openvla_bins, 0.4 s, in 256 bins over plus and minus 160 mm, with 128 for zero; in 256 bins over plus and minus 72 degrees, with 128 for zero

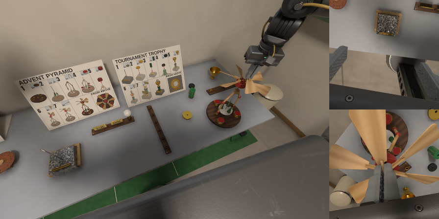R 363 -146 588, 1 55 84, -99 -14 10, 3. L -528 -26 315, 0 58 81, 96 -24 17, 110. Base. Head -17 54. Camera 1490, 0 -58 -81

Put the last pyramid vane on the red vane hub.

129 132 134 128 128 128 0 128 128 128 128 128 128 255 128 128 128 128 128
